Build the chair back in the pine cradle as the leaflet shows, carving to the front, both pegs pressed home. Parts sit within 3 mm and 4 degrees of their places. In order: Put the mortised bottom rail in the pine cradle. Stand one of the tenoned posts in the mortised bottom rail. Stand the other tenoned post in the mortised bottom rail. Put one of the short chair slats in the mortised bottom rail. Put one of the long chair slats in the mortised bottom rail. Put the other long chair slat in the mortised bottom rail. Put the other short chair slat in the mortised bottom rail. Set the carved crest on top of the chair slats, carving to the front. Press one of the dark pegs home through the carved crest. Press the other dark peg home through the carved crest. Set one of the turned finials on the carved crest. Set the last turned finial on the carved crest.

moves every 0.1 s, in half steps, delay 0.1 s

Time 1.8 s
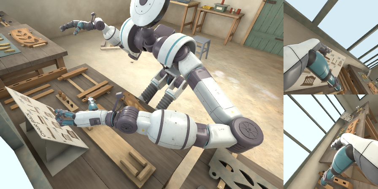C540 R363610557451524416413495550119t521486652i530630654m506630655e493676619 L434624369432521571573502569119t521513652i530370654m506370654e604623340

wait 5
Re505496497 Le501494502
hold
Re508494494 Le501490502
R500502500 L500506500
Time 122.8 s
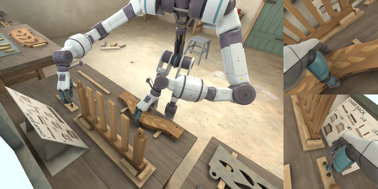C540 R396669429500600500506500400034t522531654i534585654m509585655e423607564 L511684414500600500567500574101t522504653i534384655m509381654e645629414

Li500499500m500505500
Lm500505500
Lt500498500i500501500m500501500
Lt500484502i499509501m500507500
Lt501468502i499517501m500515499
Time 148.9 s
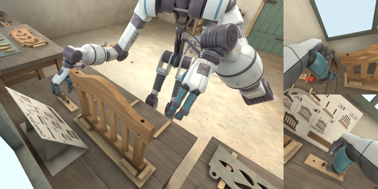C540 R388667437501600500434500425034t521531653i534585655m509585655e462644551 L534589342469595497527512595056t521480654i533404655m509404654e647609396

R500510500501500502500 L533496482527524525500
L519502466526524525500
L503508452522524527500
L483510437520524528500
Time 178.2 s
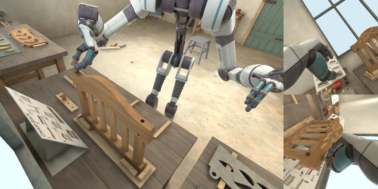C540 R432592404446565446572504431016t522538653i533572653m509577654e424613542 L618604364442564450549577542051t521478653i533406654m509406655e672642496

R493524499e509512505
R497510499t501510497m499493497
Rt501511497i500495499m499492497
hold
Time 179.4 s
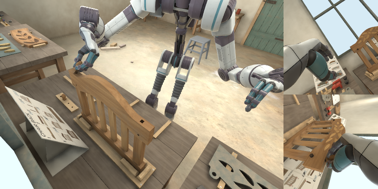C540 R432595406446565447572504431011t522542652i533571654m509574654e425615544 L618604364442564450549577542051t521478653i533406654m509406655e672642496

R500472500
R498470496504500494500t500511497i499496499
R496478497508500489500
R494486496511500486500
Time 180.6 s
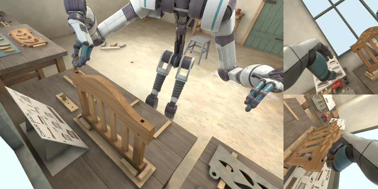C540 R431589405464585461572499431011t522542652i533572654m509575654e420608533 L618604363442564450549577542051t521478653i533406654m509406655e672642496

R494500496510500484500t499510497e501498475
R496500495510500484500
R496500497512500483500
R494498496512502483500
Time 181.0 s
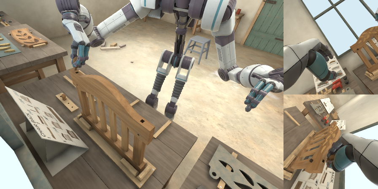C540 R431590405474591467572496431011t522542652i533572654m509575654e420607528 L618604363442564450549577542051t521478653i533406654m509406655e672642496

R494500496513502485500
R496502495513500485500
R494500496513500485500
R494500496512500483500
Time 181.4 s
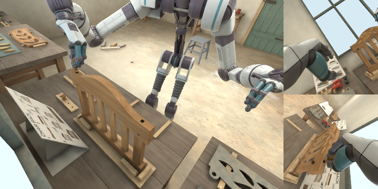C540 R430590404484596476572494430011t522542652i533572654m509575654e419605523 L618604363442564450549577542051t521478653i533406654m509406655e672642496

R494500496512500483500
R494498496510500484500
R495500498511500486500
R496500497510502489500
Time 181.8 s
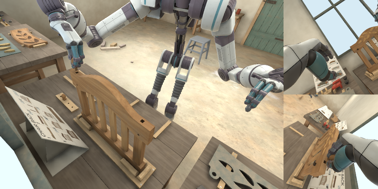C540 R429590404495598483571492430011t522542652i533572654m509575654e419604519 L618604363442564450549577542051t521478653i533406654m509406655e672642496

R498500496507500492500
hold
hold
hold
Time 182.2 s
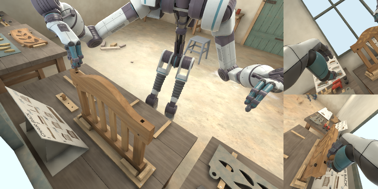C540 R429590403500599487571491430011t522542652i533572654m509575654e419603517 L618604363442564450549577542051t521478653i533406654m509406655e672642496

R501502502500502500500
R501506502500504500500
R502508499500506500500
R502508499500506500500
R504506498500506500500t499510497m499492496
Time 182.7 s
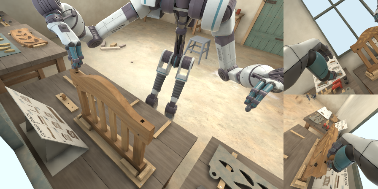C540 R429591404499599487569491428011t522542652i533572654m509575654e419603518 L618604363442564450549577542051t521478653i533406654m509406655e672642496

R503506501501504502500
R503506501499504503500
hold
R500502500500502500500
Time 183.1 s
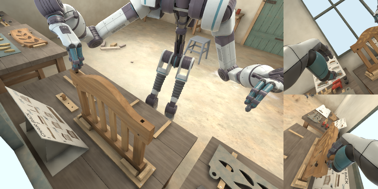C540 R430592404498599488566492426011t521542652i533572654m508575654e419604519 L618604363442564450549577542051t521478653i533406654m509406655e672642496

hold
hold
R502504499
R502508499
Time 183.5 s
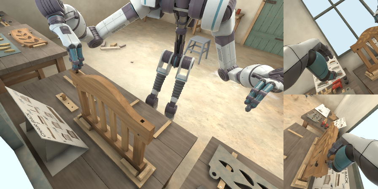C540 R430592404498599488566492425011t521542652i533572654m508575654e419604519 L618604363442564450549577542051t521478653i533406654m509406655e672642496

R500510500
R500510500
R500510500
R500510500
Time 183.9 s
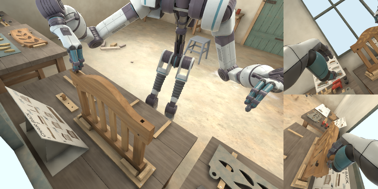C540 R430594404498599488566492425011t521542652i533572654m508575654e420605519 L618604363442564450549577542051t521478653i533406654m509406655e672642496

R500510500
R500512500
R500512500
R500510500
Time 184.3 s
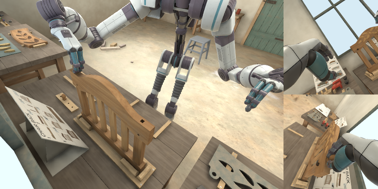C540 R430596404498599488566492425011t521542652i533572654m508575654e420606520 L618604363442564450549577542051t521478653i533406654m509406655e672642496

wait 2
Rt499507498i500497499m500493497
R500502500t500502499i500499499m500498499
Rt500499500i500501500m500501500
hold
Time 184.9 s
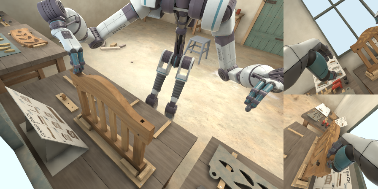C540 R430597404498599488566492425011t521542652i533572654m508575654e420606521 L618604364442564450549577542051t521478653i533406654m509406655e672642496

R500500500t500499500i500501500m500501500
Rt500498500i500501500m500501500
Rt500496500i500503500m500503499
R499496498t501491501i500510501m500508500
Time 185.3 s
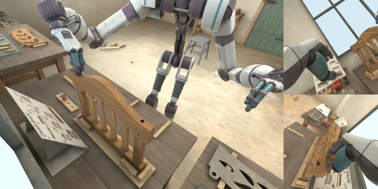C540 R430597404498599488566492425014t520541652i533573654m508577654e420606521 L618604364442564450549577542051t521478653i533406654m509406655e672642496

R500482500t501485501i500515500m500511500
R495466498t501494501i500505500m501502500
R474456488499504503500t500497500i500503500m501501500
R449464478500510504500t500498500i500503500m501503500
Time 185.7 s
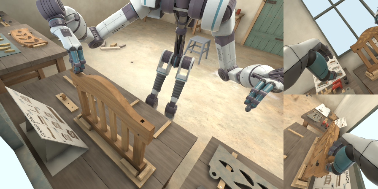C540 R430594404498599488566492425036t521529653i533585654m508586654e420605519 L618604363442564450549577541051t521478653i533406654m509406655e672642496

R430506479501518506500t500495500i500506500m500507500
R419550488500524509500
R415578503499528512500
R413574518499532516500e504522554
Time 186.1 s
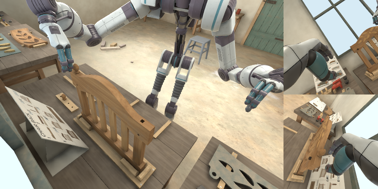C540 R417594400493599489558495419043t521526653i533589654m509590654e418601518 L618604363442564450549577542051t521478653i533406654m509406655e672642496

R420570532500534518500
R431568542499536521500
R443568552498536523500
R450572557498536523500
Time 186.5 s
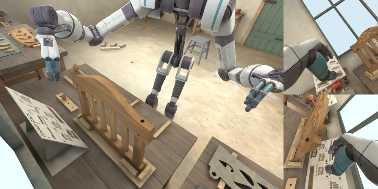C540 R401608405480598492538500408045t521525653i533590654m509591654e418605530 L618604363442564450549577542051t521478653i533406654m509406655e672642496

R458580560499534525500
R463588560500532527500
R469596560499530530500
R473598560499528530500e542538577
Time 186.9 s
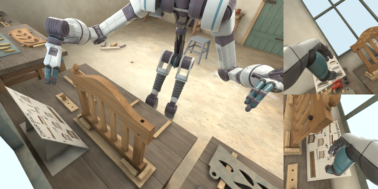C540 R391623416464593497515503401045t521525653i533590654m509591654e422610548 L618604364442564450549577541051t521478653i533406654m509406655e672642496

R479598561500526531500e548542572
R482596564500524533500e555542569
R486592567500520536500e557542568
R489584570500518538500e562542563
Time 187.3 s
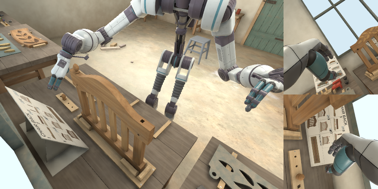C540 R385642429446584505495503400045t521525653i533590654m509591654e430617562 L618604363442564450549577541051t521478653i533406654m509406655e672642496

R489580570502518537500e564542558
R487570564503516534500
R490570547503510525500
R493566528501504515500
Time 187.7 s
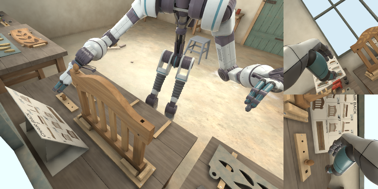C540 R381657442430570513482501402045t521525653i533590654m509591654e442625573 L618604364442564450549577541051t521478653i533406654m509406655e672642496

R497550512
R498534505502502504500
R501516502
hold
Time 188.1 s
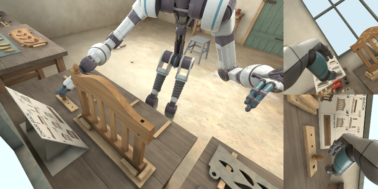C540 R380667446425565515480500402045t521525653i533590654m509591654e448629575 L618604363442564450549577541051t521478653i533406654m509406655e672642496

hold
hold
R497514499
R496528500
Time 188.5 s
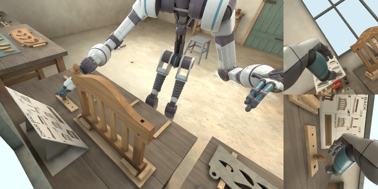C540 R380668446425564516480500402045t521525653i533590654m509591654e449629575 L618604363442564450549577541051t521478653i533406654m509406655e672642496

R497536499
R499536498
R500538500
R501536502
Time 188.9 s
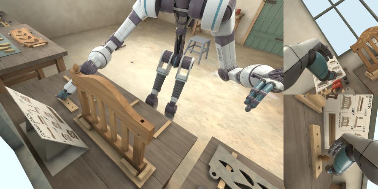C540 R379675446425565516479500402045t521525653i533590654m509591654e451631574 L618604363442564450549577542051t521478653i533406654m509406655e672642496

R501528502
R500520500
R500510500
R500504500
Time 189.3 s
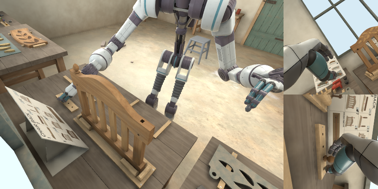C540 R379680446425564516480500402045t521525653i533590654m509591654e453633574 L618604363442564450549577542051t521478653i533406654m509406655e672642496

hold
Rt500502500m500499500
Rt500505500i500497500m500496500
hold
Ri500497500m500496500
Rt500503500i500497500m500496500
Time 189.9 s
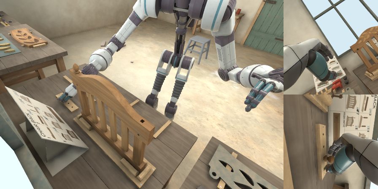C540 R379681446425564516480500402038t521529653i533588654m509588654e453633574 L618604363442564450549577542051t521478653i533406654m509406655e672642496

Ri500497500m500496500
Rt500503500i501497500m500496500
Rt500503500i501497500m500496500
Rt500503500i500497500m500496500
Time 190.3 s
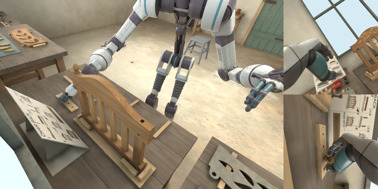C540 R379681446425564516480500402032t522532653i533584654m509583654e453633574 L618604363442564450549577542051t521478653i533406654m509406655e672642496

Rt500503500i500497500m500496500
Rt500503500i500497500m500496500
Rt500503500i500497500m500496500
Rt500503500i500497500m500496500
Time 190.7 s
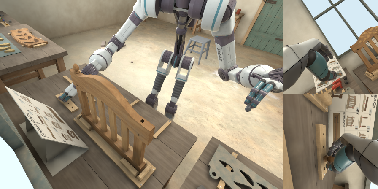C540 R379681446425564516480500402024t522535653i534581654m509578654e453633574 L618604363442564450549577542051t521478653i533406654m509406655e672642496

Rt499499500i500497500m500501500
Ri500497500
Ri500497501
Rt500499500i500496500
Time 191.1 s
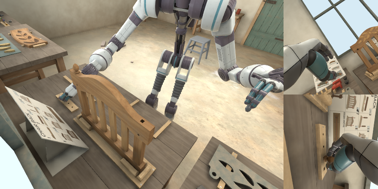C540 R379680446425564516480500402022t521535653i534577654m509578654e453633574 L618604363442564450549577542051t521478653i533406654m509406655e672642496

Ri500498500
Rt501506499i499498499m500498499
Rt501513497i499496498m500495498
Rt501517495i499493497m500493497
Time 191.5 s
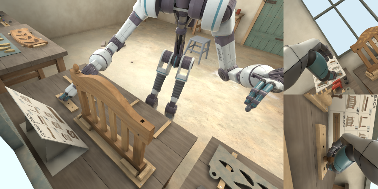C540 R379680446425564516480500402022t521535653i534575655m509578654e453633574 L618604363442564450549577542051t521478653i533406654m509406655e672642496

R500492500t501515496
R500482500i499493498m499492498
R500472500t500508499i499495499m499495499
R500468500
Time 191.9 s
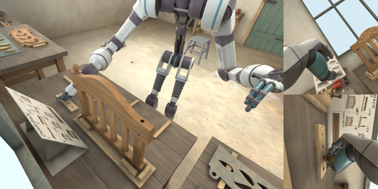C540 R379679446425564516480500402017t522539652i534574654m509577654e453633574 L618604363442564450549577542051t521478653i533406654m509406655e672642496

R501462497m500495498
R499458498t501509498
R499462498
R500474500
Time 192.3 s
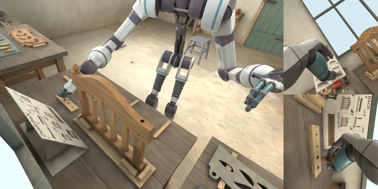C540 R379672446425564516480500402018t521538653i534574654m509577654e450631574 L618604363442564450549577541051t521478653i533406654m509406655e672642496

R500486500
hold
hold
hold
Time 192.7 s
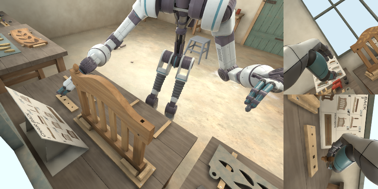C540 R379668446425564516480500402018t521538653i534574654m509577654e449630575 L618604363442564450549577542051t521478653i533406654m509406655e672642496

R504484498
R509464496500498500500
R532444489500492500500t501510497
R560438482500484500500t501509497i499496499e478476515
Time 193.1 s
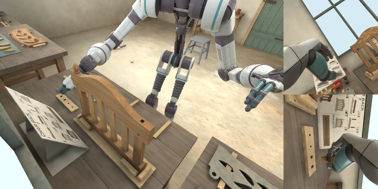C540 R380663445425564515481500402018t521538653i534574654m509577654e448629575 L618604363442564450549577541051t521478653i533406654m509406655e672642496

R588442480500480500500e482478518
R599450479500476500500t501511497i499495498m500494497e488482517
R605456478502476499500t501512497i499494498m500493497
R603454475501476497500t501514496
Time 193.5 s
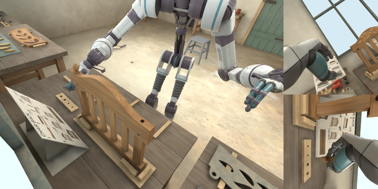C540 R398652441423564504495500400017t521538653i534574654m509577654e445625578 L618604363442564450549577542051t521478653i533406654m509406655e672642496

R601454471501474497500
R600454467501474497500
R596450460500472500500
R594450455500472500500
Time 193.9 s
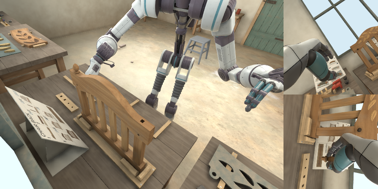C540 R418643435424565491512501401017t521538652i534574654m509577654e443623578 L618604363442564450549577542051t521478653i533406654m509406655e672642496

R589448450502472499500
R587448447501472497500
R583448442501472497500
R582448440501472497500
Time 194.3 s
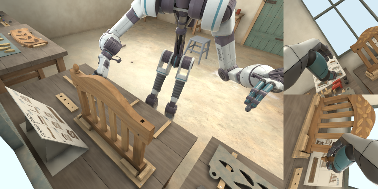C540 R436632424427565477531502405017t521538652i534574654m509577654e439624569 L618604363442564450549577542051t521478653i533406654m509406655e672642496

R579446438499472498500
R579446438499470498500
R578448436501470497500
R578448436501470497500
